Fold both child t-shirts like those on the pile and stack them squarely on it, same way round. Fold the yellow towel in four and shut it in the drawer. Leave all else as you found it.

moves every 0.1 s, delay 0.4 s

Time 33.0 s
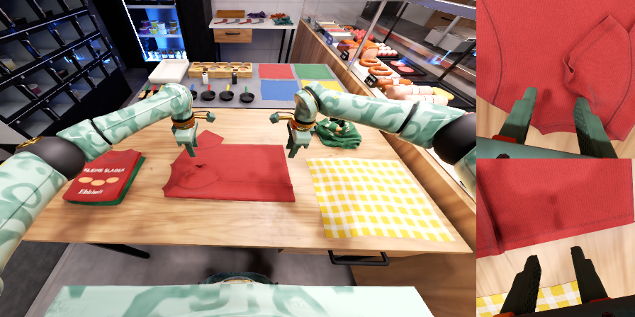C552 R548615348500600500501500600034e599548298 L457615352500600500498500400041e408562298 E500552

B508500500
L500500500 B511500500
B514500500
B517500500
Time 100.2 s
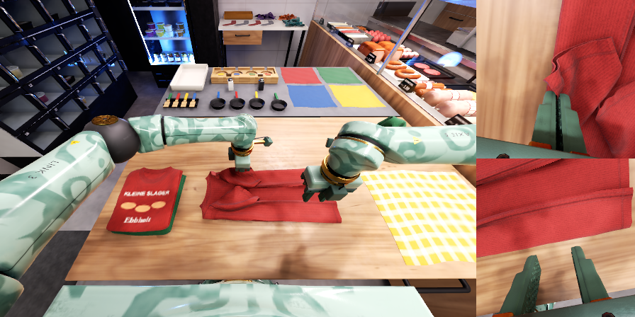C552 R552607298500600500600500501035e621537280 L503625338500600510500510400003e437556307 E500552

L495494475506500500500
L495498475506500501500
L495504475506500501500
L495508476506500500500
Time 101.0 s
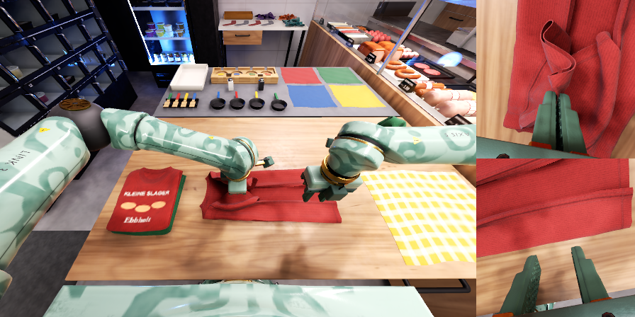C552 R552607298500600500600500501035e621537280 L499618318500596529501529404003e428548308 E500552

L497517489505500500500
L498512492504500500500
L499506496
L500502499
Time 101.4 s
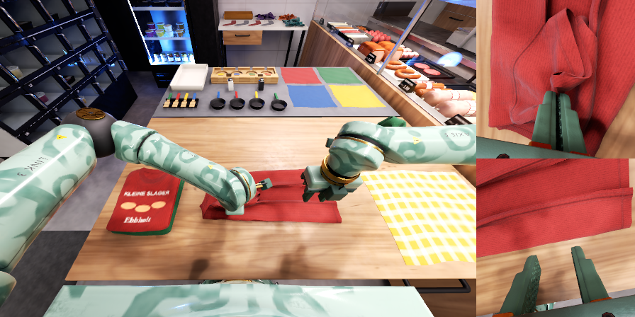C552 R552607298500600500600500501035e621537280 L497626310499592539501539408003e430553307 E500552

hold
hold
hold
L500499499500500500516
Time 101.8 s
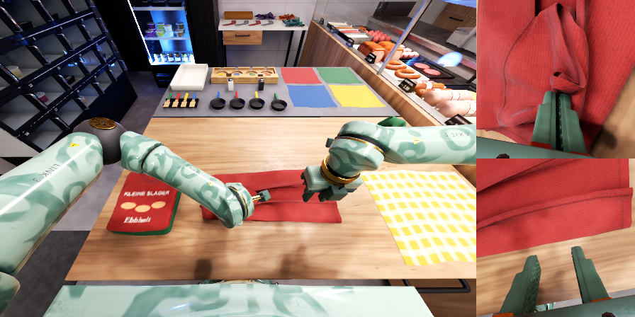C552 R552607298500600500600500501035e621537280 L496631307500591542501542409003e432557306 E500552

L500498499500500500533
L500497499
L499495498
L500492496497500500500
L500488496495501500500
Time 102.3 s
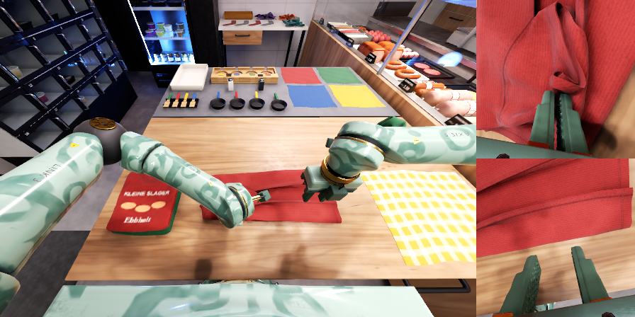C552 R552607298500600500600500501035e621537280 L497631307500591542501542409020e432557306 E500552

L500483497493506501500
L500481499491510503500
L501478503490512504500
L501476507490513503500
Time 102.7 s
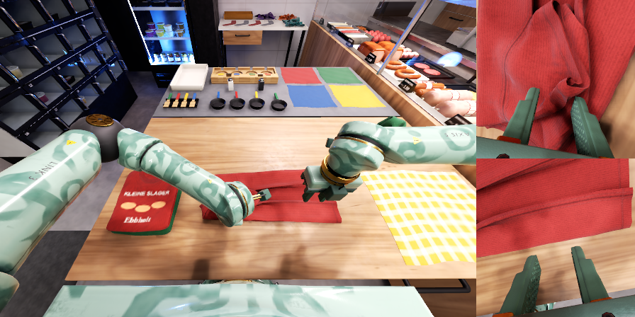C552 R552607298500600500600500501035e621537280 L496628306500592540500540408036e432556307 E500552

L500478509490514503500
L500483509491514503500
L501489509493515503500
L501496508495516502500
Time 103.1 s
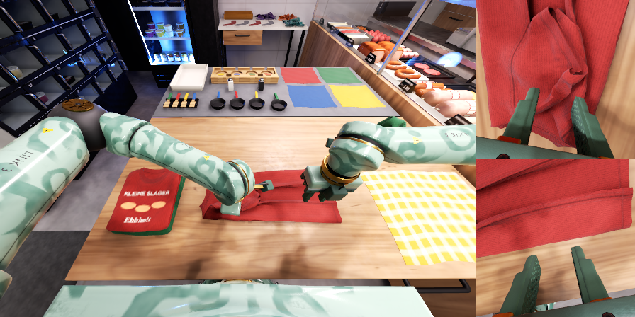C552 R552607298500600500600500501035e621537280 L497619307500596527484526405036e429549308 E500552

L502499508497516501500
L503500508498517501500
L505500509499517501500
L506500510499517501500
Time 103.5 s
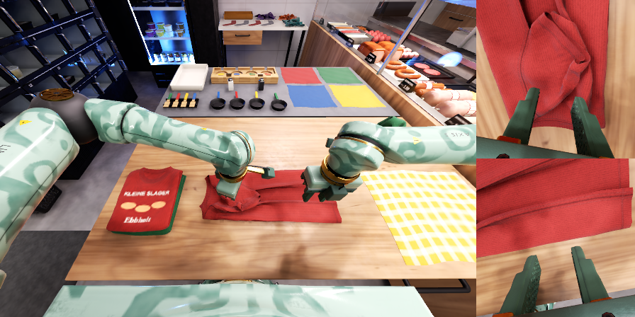C552 R552607298500600500600500501035e621537280 L497612311500599514462513409036e426544308 E500552

L508500512499517501500
L509500513499517500500
L509500514498517500500
L510500515499517501500
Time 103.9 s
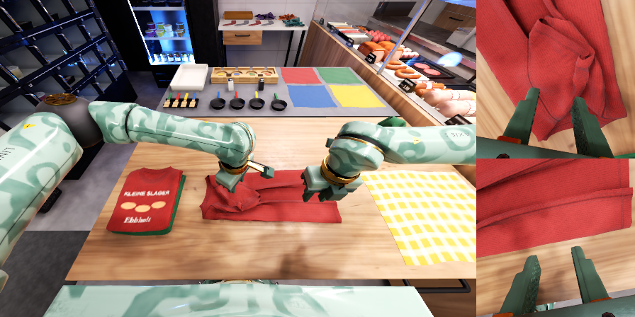C552 R552607298500600500600500501035e621537280 L498613315501599510439509421036e426546307 E500552

L511500516499517501500
L512500516499517501500
L513499517499517500500
L513500518499517500500
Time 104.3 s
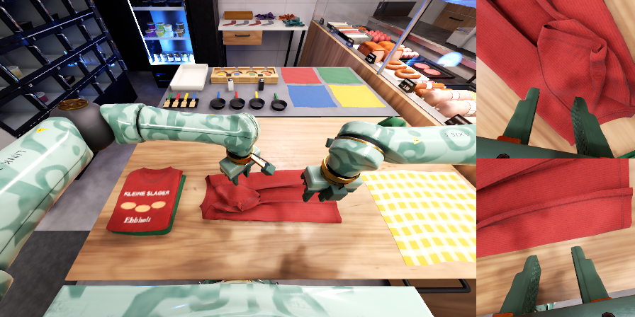C552 R552607298500600500600500501035e621537280 L502613321502600507421506439036e429549308 E500552

L513500519499517501500
L514500520499517501500
L515500520499517501500
L514500520500516501500
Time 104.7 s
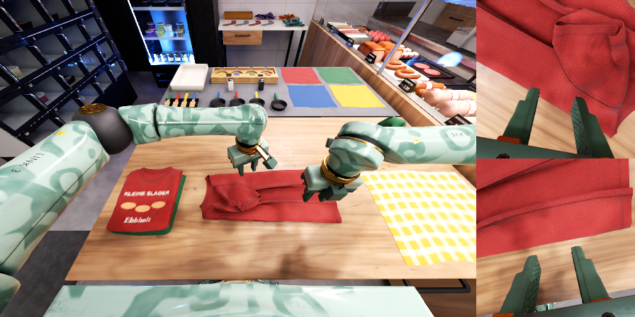C552 R552607298500600500600500501035e621536280 L508613328502600504407503462036e436551308 E500552

L511499517500513500500
L508499512500509500500
L504499506501505500500
hold
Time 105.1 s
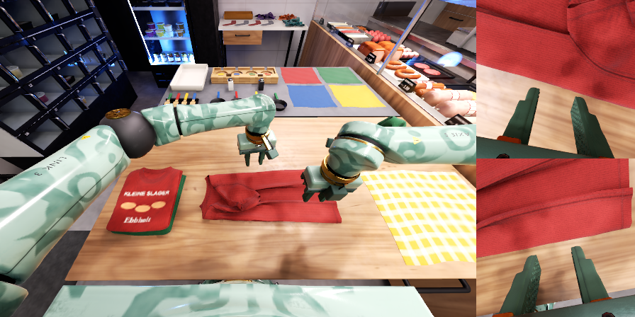C552 R552607298500600500600500501035e621536280 L514613337500600500401500488036e447553307 E500552

hold
hold
B500498500
B500491500
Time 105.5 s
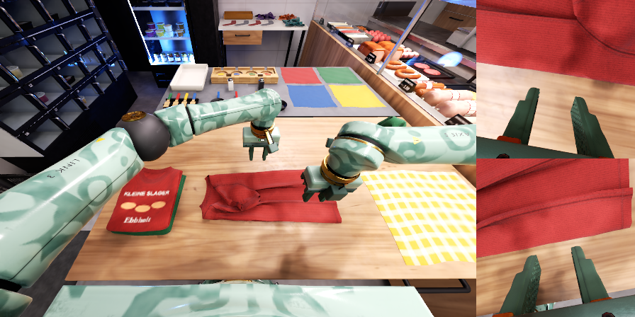C552 R552607298500600500600500501035e621536280 L517613342500600500400500500036e454554306 E500552

B501481500
B502471500
B502463500
B502457501
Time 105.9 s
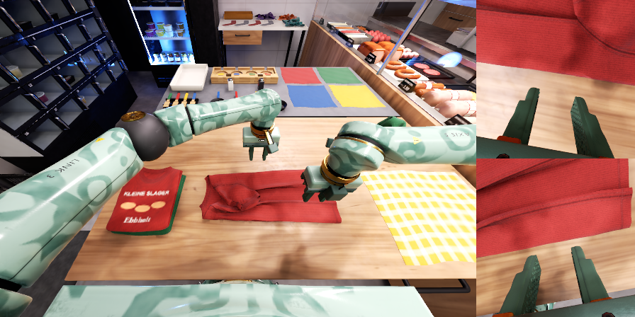C552 R552607298501600500600499501035e621537280 L517613342500600500400500500036e454554306 E500552

B502452501
B502450500
B502449500
B502451500
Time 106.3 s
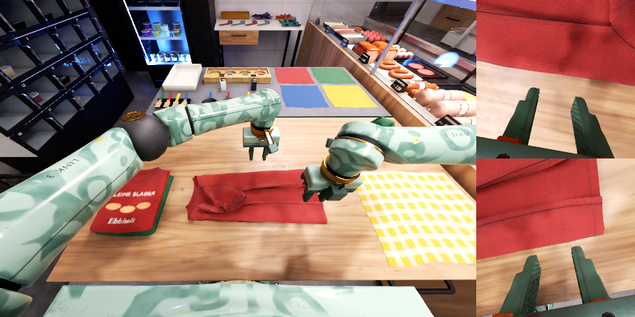C552 R552607298500600500600500501035e618536280 L517613341500600500400500500036e451554306 E500552

B502455501
B502460501
B501467500
B501476500
